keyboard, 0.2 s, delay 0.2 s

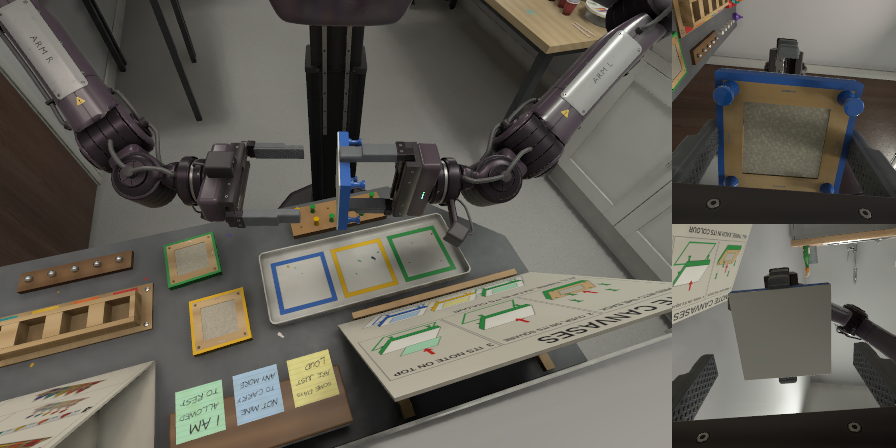R -52 367 322, 100 0 1, -1 0 100, 110. L 24 366 322, -100 0 -2, 0 -100 0, 97. Base. Camera 1415, 2 83 56, 100 -2 0

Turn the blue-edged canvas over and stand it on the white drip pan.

R> d5 s1 q2 j1 L> x10
